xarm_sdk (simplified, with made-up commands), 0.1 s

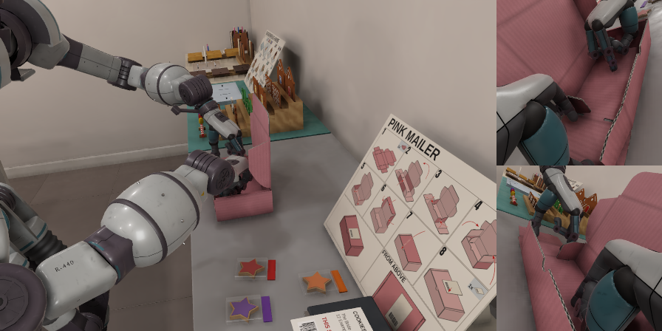R 585 -70 18, 13 32 -94, 55 76 34, 0, tips 30 54 100, 26 59 154, 8 54 93. L 579 118 26, 1 -8 -100, -72 69 -7, 44, tips 21 -14 150, 21 -102 152, 8 -54 93. Base. Camera 518 -1003 571, 10 89 -45, 99 -15 -9
right.set_servo_cartesian([584.6, -69.5, 18.1, 160.1, -4.6, 145.6])
right.set_gripper_position(0)
right.move_thumb(29.8, 54.3, 99.9)
right.move_index(25.8, 59.5, 153.6)
right.move_middle(8.2, 54.1, 93.1)
left.set_servo_cartesian([578.6, 118.3, 26.0, -176.0, -2.9, -134.2])
left.set_gripper_position(315)
left.move_thumb(20.6, -13.7, 150.2)
left.move_index(21.2, -102.1, 151.5)
left.move_middle(8.1, -54.3, 93.0)
base.move(0.0, 0.0, 0.0)

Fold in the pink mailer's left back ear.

right.set_servo_cartesian([585.5, -69.7, 1.1, 161.3, -4.5, 145.4])
right.move_thumb(29.2, 54.7, 100.6)
right.move_index(25.2, 61.5, 154.2)
right.move_middle(8.2, 54.1, 93.0)
left.set_servo_cartesian([588.5, 92.4, 25.0, -178.2, 3.9, -139.8])
left.move_thumb(20.6, -13.8, 150.2)
left.move_index(21.1, -101.6, 151.5)
left.move_middle(8.2, -54.3, 92.3)
base.move(-0.2, 0.0, 0.0)
